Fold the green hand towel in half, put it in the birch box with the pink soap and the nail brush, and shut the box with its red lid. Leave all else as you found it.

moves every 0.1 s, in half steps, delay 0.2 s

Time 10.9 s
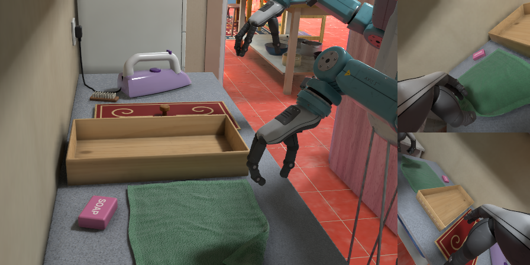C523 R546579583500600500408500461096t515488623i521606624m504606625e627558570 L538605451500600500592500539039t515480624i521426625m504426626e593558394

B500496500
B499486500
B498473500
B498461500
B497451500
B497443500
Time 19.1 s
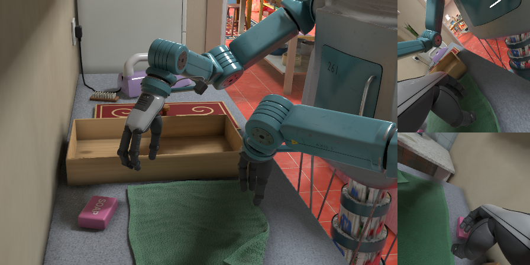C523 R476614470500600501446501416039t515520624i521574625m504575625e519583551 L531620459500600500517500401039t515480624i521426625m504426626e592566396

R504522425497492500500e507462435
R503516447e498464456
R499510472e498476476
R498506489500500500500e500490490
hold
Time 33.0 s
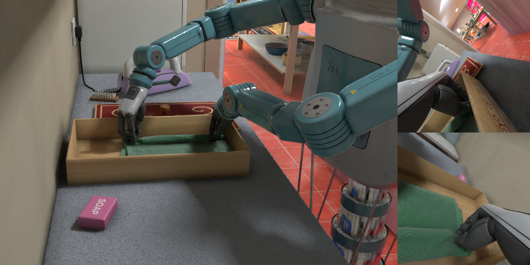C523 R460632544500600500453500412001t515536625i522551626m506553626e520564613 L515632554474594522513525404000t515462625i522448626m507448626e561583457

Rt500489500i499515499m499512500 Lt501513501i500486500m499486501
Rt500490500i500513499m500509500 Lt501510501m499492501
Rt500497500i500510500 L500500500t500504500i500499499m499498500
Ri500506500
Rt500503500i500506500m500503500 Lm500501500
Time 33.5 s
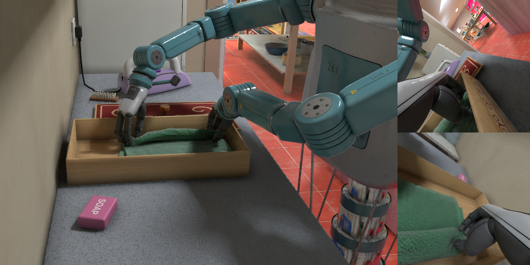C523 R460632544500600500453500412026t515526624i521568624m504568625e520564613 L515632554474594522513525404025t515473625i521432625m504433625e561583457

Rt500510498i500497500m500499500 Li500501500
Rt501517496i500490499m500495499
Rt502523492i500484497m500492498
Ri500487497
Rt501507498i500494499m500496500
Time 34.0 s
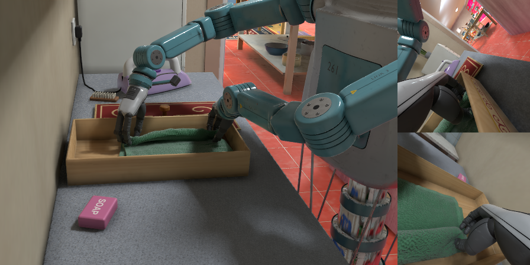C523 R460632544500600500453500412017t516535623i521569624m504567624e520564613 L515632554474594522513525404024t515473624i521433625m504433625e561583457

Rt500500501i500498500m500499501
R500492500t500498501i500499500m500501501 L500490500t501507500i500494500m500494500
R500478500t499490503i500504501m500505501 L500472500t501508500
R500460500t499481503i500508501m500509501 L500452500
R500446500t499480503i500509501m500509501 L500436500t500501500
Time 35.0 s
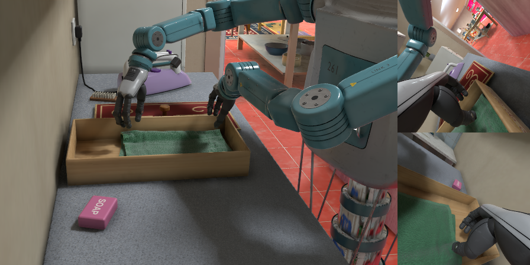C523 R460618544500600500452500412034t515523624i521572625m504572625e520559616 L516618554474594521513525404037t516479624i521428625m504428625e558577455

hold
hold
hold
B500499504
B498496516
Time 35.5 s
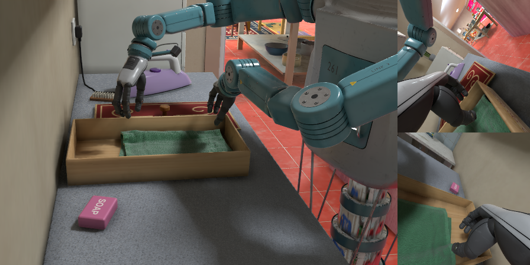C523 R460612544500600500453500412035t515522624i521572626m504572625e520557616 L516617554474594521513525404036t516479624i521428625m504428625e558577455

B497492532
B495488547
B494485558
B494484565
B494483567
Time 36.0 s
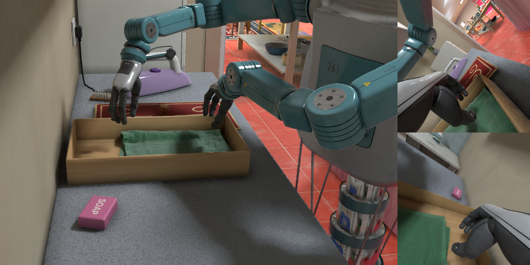C523 R458612531500600500463500407035t515522624i521572626m504572625e512558611 L512617547472594519524526406036t516479624i521428625m504428625e564577453

R500500500 B494484564
B495485556
B496488545
B497492531
B499497514
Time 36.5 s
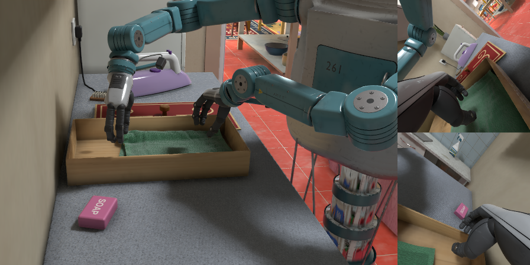C523 R459612504500600500485500401035t515522624i521572626m504572625e492557593 L508617532468594512545526414036t516479624i521428625m504428625e581577453

L500500500499500502500
L500500500
hold
hold
hold
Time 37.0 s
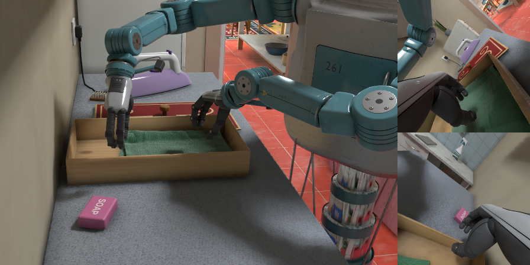C523 R460612499500600500489500401035t515522624i521572626m504572625e488557588 L507617529467594510548525416036t516479624i521428625m504428625e584577453

R499502494498506499500t500496500i500504500m500504500 L509494484500500497500
R497502488498514499500t500490500i500509500m500509500 L518488466499500494500
R495504481497524498500t500485500i500514500m500514500 L530482445496500492500
R494504475495530496500t500483500i500516500m500516500 L539478429496502489500
R493506472495534496500t500487500i500513500m500513500 L545472418495502486500
R493506470495538496500m500507500 L550470412495502486500
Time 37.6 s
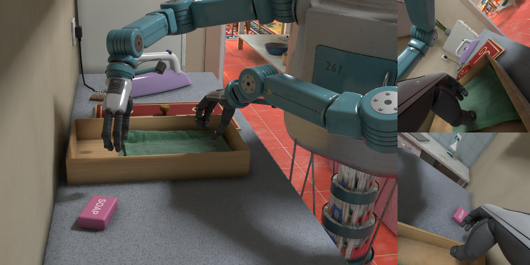C523 R459612497501600499479499402053t515513624i521581626m504581625e488558588 L511615522471595509549523416036t516479624i521428625m504428625e587575447

R493506470495538496500 L549470409497502485500
R492506471494538498500 L549470409497502485500
R492506471494538498500 L551470410495502484500
R493506470494538495500 L551470410494502485500e548464446
R493508470494538495500 L549470409495500486500e550464450
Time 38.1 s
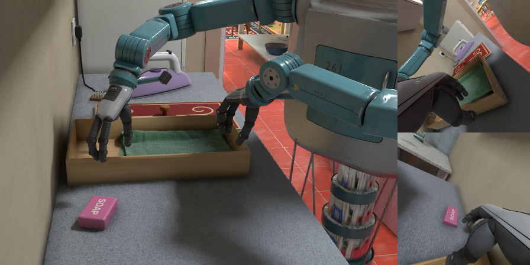C523 R457614488503600493445496416078t515500624i521594626m504593625e488562581 L526606497484598505550513414036t516479624i521428625m504428625e601567426

R492508471495538496500 L548472411497500485500e550468458
R492506471495538496500 L545474418497502485500
R493506470494538498500 L539476429497502488500
R493506470494538498500 L530482445497502490500
R493506470494538495500 L519488462498500493500
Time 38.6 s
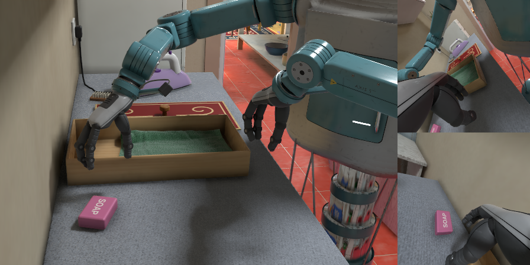C523 R456616481504599487422495438078t515500624i521594626m504593625e488565574 L538599476495600502550504414036t516479624i521428625m504428625e611560417

R493508470494538495500 L510494480498500496500
R493508470495538496500e506510449
R493508470495538496500e507506448
R493506470495538496500
R495506471495538496500
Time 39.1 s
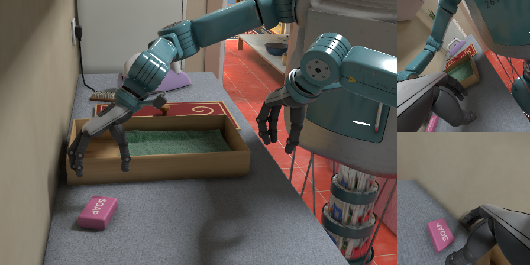C523 R454617472502598481405496469078t515500624i521594626m504593625e489570562 L543597467500600500550500413036t516479624i521428625m504428625e616558414

R493506472495538496500
R493506472494534498500
R494506475496530499500
R496504482497524498500
R498502486498516499500
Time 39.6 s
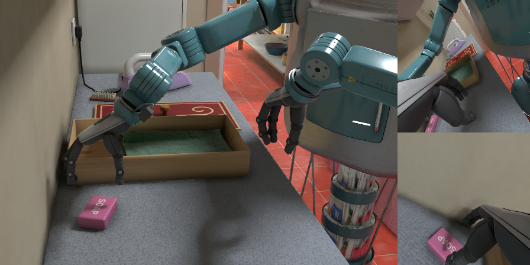C523 R452619464498597476400499503078t515500624i521594626m504593625e493572547 L543597467500600500550500413036t516479624i521428625m504428625e616558414

R499502494498508499500
hold
R500500500
hold
R501502498i500499500
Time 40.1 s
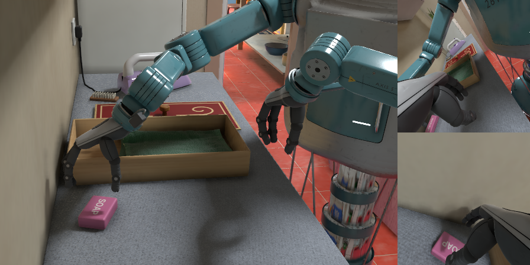C523 R451620461496597474401501516078t515500624i521594626m504593625e496572541 L543597467500600500550500413036t516479624i521428625m504428625e616558414

R504520498
R507538498
R507550498
R506554499
R504548498
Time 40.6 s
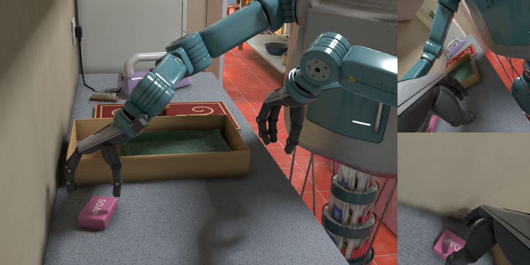C523 R452624461496597474401500516078t515500624i521593626m504593625e497574541 L543597468500600500550500413036t516479624i521428625m504428625e616558414

R503540500
R500522500
hold
hold
hold
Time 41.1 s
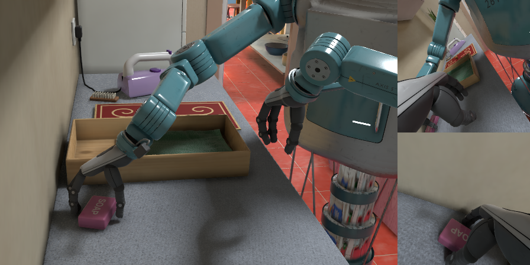C523 R453635460496597474401500516078t515500624i521593626m504593625e500578539 L543597467500600500550500413036t516479624i521428625m504428625e616558414

hold
hold
R499500502
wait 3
Rt500505500i500497500m500495500
hold
Rt500505500m500495500
Rt500505500i500497500m500495500
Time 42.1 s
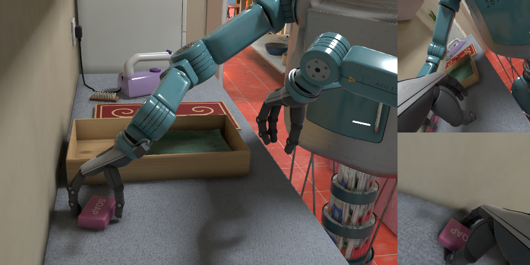C523 R453635461496597474401500516074t515502624i521591626m504591625e500578539 L543597467500600500550500413036t516479624i521428625m504428625e616558414

Rt500505500m500495500
Rt500504500i500497500m500495500
Rt500504500i500497500m500495500
Rt500504500i500497500m500495500
Rt500504500i500497500m500495500
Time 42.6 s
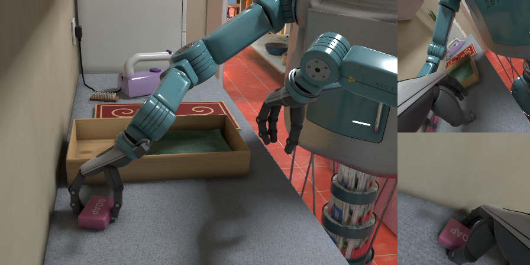C523 R453635461496597474401500516060t515509624i521587626m504582625e500578539 L543597467500600500550500413036t516479624i521428625m504428625e616558414

Rt500504500i500497500m500495500
Rt500499500i500497500m500500499
Ri500496500m500501500
Ri500496500
Ri500496500
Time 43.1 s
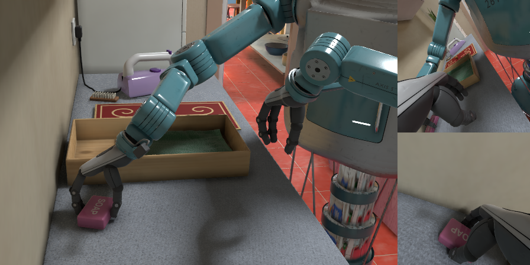C523 R453635461496597474401500516056t515511624i521583626m504580625e500578539 L543597467500600500550500413036t516479624i521428625m504428625e616558414

Ri500495500
Ri500498500
Rt500507500i500497499m500498499
Rt501514499i500494499m500496499
Rt501518498i500490498m500494499
Rt501516498
Rt501516498i499488498m500493499
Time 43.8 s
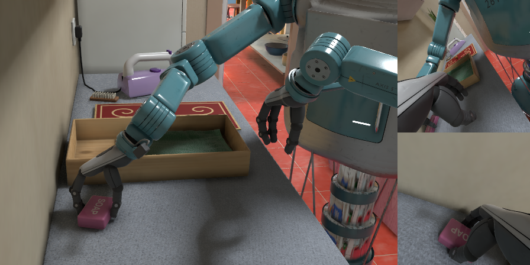C523 R453635461496597474401500516051t515512624i521578625m504579625e500578539 L543597467500600500550500413036t516479624i521428625m504428625e616558414

hold
hold
R500480500e491486506
R500458500
R499430502500498500500
R499414504
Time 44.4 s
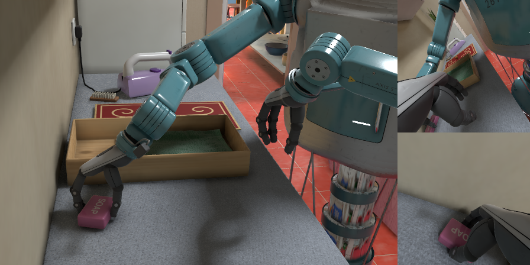C523 R453633461496597474401500516051t515512624i521578625m504578625e499577539 L543597467500600500550500413036t516479624i521428625m504428625e616558414

R497408520500498500500
R493418545500496500500
R489444574e468478579
R484472596
R484490606500498500500
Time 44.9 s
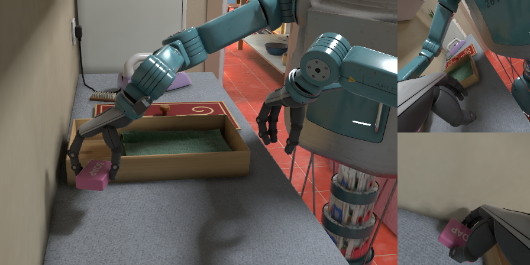C523 R452613465496596474401500514051t515512624i521578625m504578625e493570547 L543597467500600500550500413036t516479624i521428625m504428625e616558414

R485498609501496498500
R485500609
R484504606500498500500
R486520600500498500500e510476598
R486538590
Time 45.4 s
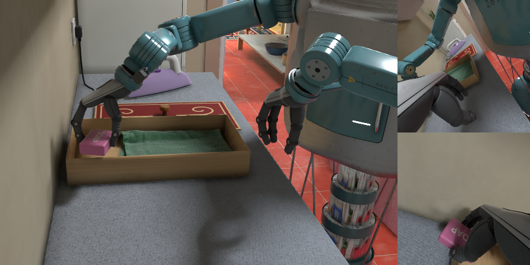C523 R447609495497597474401500511051t515512624i521578625m504578625e489567580 L543597467500600500550500413036t516479624i521428625m504428625e616558414

R492560557501498498500
R497576523501496498500
R499574504
R500560500
R500546500
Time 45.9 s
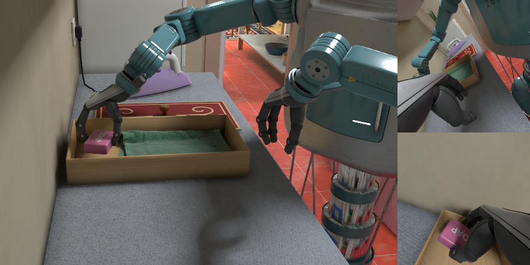C523 R445621511498597474400501509051t515512624i521578625m504578625e492566592 L543597468500600500550500413036t516479624i521428625m504428625e616558414

R502538501
R500522500
hold
hold
hold
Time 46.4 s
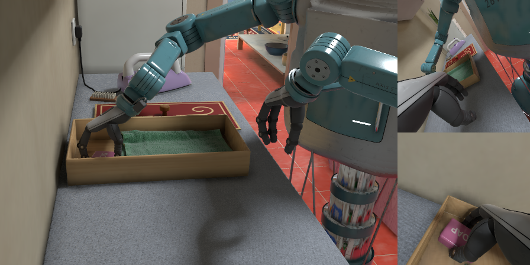C523 R445633511498597474400501509051t515512624i521578625m504578625e493571590 L543597467500600500550500413036t516479624i521428625m504428625e616558414

Rt500508499i500494499m500497499
Rt500501500i500499500m500499500
Rt500499500i500501500m500501500
Rt500499500i500502500m500502500
Rt500499500i500503500m500503500
R500500500t500498500i500503500m500503500
Rt500494500i500507500m500507500
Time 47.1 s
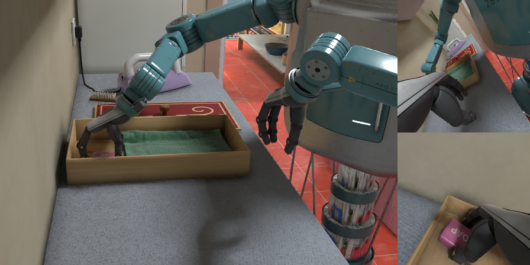C523 R445633511498597474400501509055t515510624i521580625m504580625e493571590 L543597467500600500550500413036t516479624i521428625m504428625e616558414

Rt500496500
Ri500505500
Ri500502500
hold
hold
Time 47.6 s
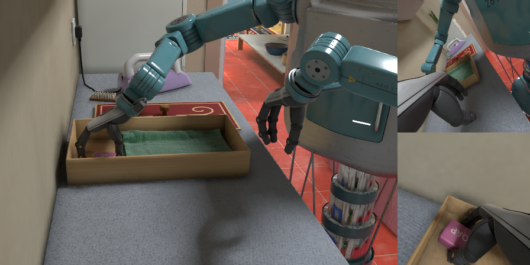C523 R445633511498597474400501509067t515505624i521587625m504587625e493571590 L543597467500600500550500413036t516479624i521428625m504428625e616558414

R500480500t500495500i500505500m501506500
R499458502t500490500i500511500m501511500
R498432509502500501500t500485499i500515499m500516500
R496422522504500501500t501487499i500513499m500514500e492458524
R490432553508500499500
R485454582511498498500m500503500
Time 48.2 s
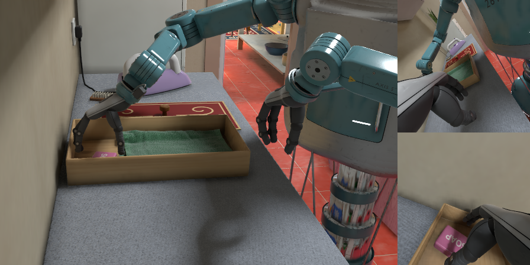C523 R445622512498597475400500509093t515493624i521601625m504601625e492568592 L543597467500600500550500413036t516479624i521428625m504428625e616558414

R484476601511498498500t500499500
R483492608511500498500
R480496608511500498500
R479498607513500500500
R480500608514500498500
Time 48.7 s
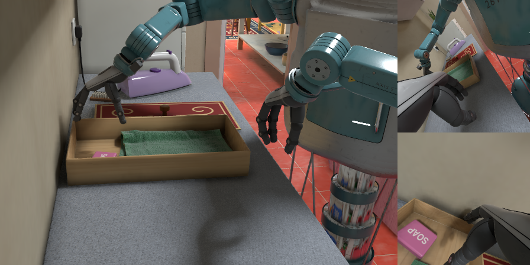C523 R441614536498599484400500508096t515488623i521606624m504606625e495554606 L543597468500600500550500413036t516479624i521428625m504428625e616558414

R481500607514498498500
R481500607513498500500
R481500607511500498500
R481500607511500498500
R480500608513500500500
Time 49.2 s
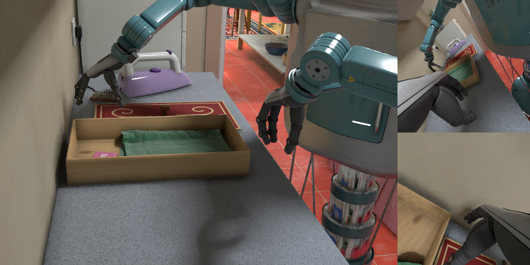C523 R435614565499600496400500507096t515488623i521606624m504606625e503542619 L543597467500600500550500413036t516479624i521428625m504428625e616558414

R480500608513500500500
R481500607513500500500
R481502607513500500500
R480504608514500498500e511492508
R480506605513498500500
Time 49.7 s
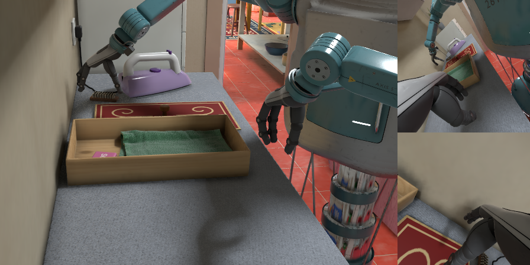C523 R430614594500600507400500507096t515488623i521606624m504606625e509532624 L543597467500600500550500413036t516479624i521428625m504428625e616558414

R480510605511498498500
R481516607513500500500
R481520604513500500500
R482520597513500500500
R484516586511500498500
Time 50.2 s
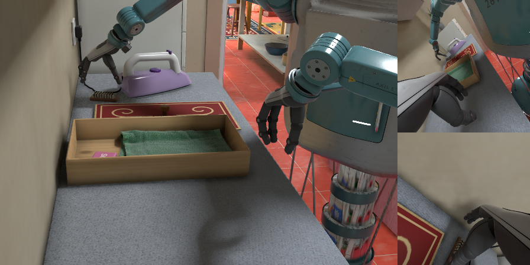C523 R425617623501598518400500506096t515488623i521606624m504606625e510531625 L543597467500600500550500413036t516479624i521428625m504428625e616558414

R489512564508500499500
R493508545
R495504524504500501500
hold
hold
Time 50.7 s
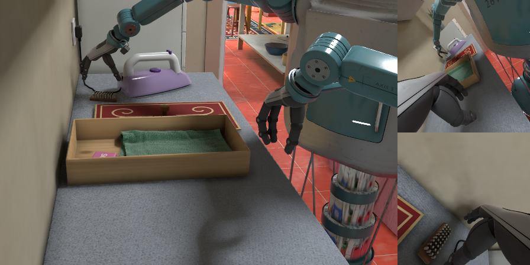C523 R422620642502597525400500506096t515488623i521606624m504606625e507537623 L543597467500600500550500413036t516479624i521428625m504428625e616558414

hold
R507506490500504500500
R515514481500510500500
R515526477500512500500
R513536480499510502500
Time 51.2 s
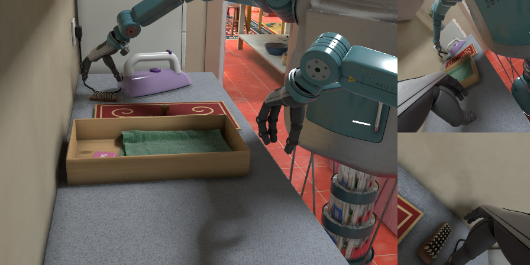C523 R423622640503596526400500509096t515488623i521606624m504606625e507537623 L543597468500600500550500413036t516479624i521428625m504428625e616558414

R508548486
R504552495500502500500
R501544498
R500532500
R500518500
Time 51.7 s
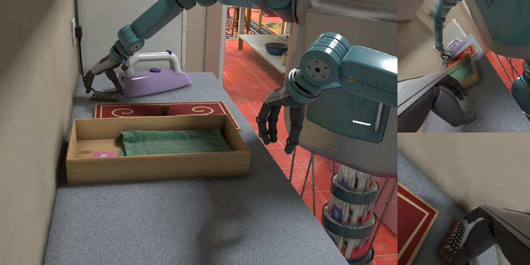C523 R425632637503597526401500514096t515488623i521606624m504606625e505541621 L543597468500600500550500413036t516479624i521428625m504428625e616558414

hold
hold
hold
Rt500504501i500491501m500495500
hold
Rt500504501i500493501m500495500
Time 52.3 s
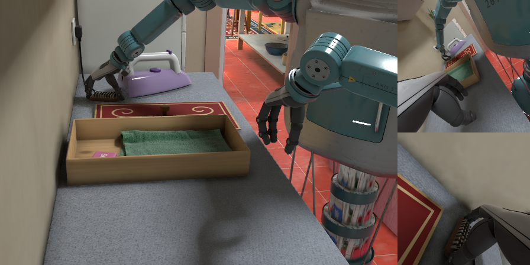C523 R425635637503597526401500514096t515488623i521605624m504606625e504544620 L543597467500600500550500413036t516479624i521428625m504428625e616558414

Ri500500501m500495500
Rm500495500
Rm500495500
Rt499508502i500496501m500499500
Rt499515503i500492501m500498500
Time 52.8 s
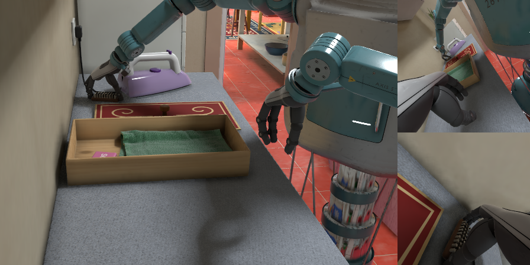C523 R425635637503597526401500514094t516491624i521600626m504599625e504544620 L543597467500600500550500413036t516479624i521428625m504428625e616558414

Rt500520503i500489501m500496500
Rm500494500
Rt501517503
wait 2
R501482498
R502460491
R505442471500494500500
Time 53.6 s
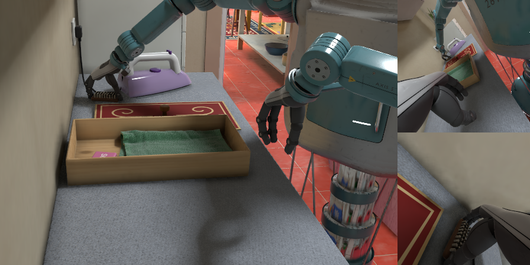C523 R425635637503597526401500514091t515493625i521598626m504599625e504544620 L543597467500600500550500413036t516479624i521428625m504428625e616558414

R510436447500490500500
R513432430500486500500
R515434418498486499500
R515440411498484499500
R517450405500484500500
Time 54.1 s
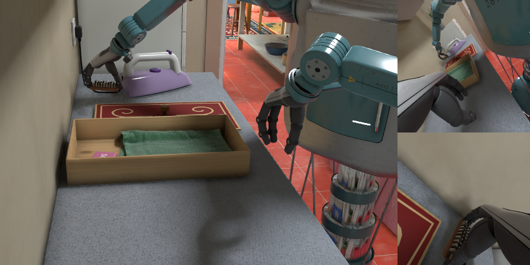C523 R427619625501597526400499506091t515493625i521598626m504599625e510530624 L543597467500600500550500413036t516479624i521428625m504428625e616558414

R518466401500484500500
R517480395498484499500
R519490393500484497500
R520498392501484498500
R520500392500484500500
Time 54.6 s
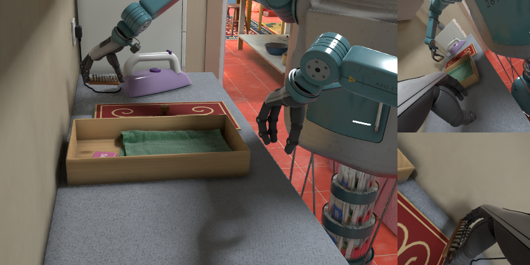C523 R431609601498597526400499493091t515493625i521598626m504599625e511528625 L543597467500600500550500413036t516479624i521428625m504428625e616558414

R520500392498484499500
R519500393498484499500
R519502393500484500500
R517502392500486500500
R519504393500486500500
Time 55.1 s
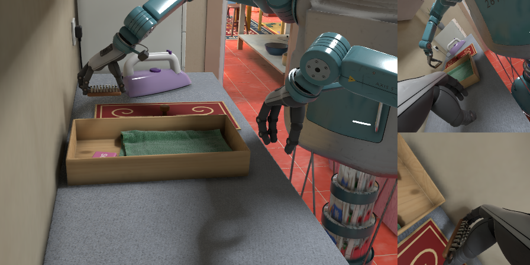C523 R437609570494597525403500477091t515493625i521598626m504599625e503540619 L543597467500600500550500413036t516479624i521428625m504428625e616558414

R519516396500484500500
R518534403499482502500e472556448
R512556428499482502500
R507570455500486500500
R506572479498490499500
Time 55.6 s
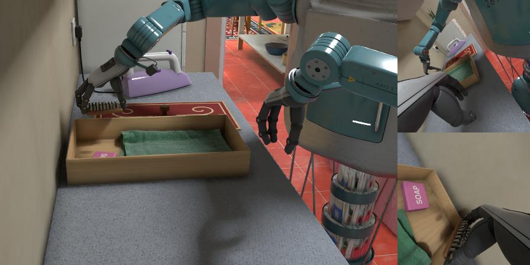C523 R441613545491597525407500464091t515493625i521598626m504599625e497553609 L543597467500600500550500413036t516479624i521428625m504428625e616558414

R503560490t501516503i499489502m500494501
R501548498
R501538498500500500500
R500522500
hold
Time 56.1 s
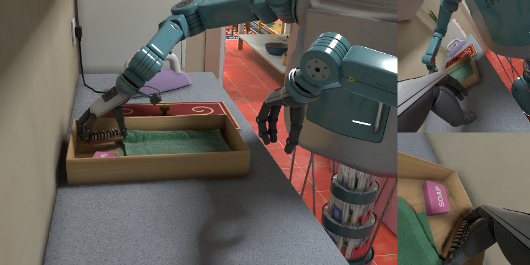C523 R443629538489597523410500457091t516493625i521598626m504599625e496562604 L543597468500600500550500413036t516479624i521428625m504428625e616558414

hold
Rt500516502
Rt500512502i500492501m500496500
Rt500504501i500497501m500499500
Rt500499500i500501500m500501500
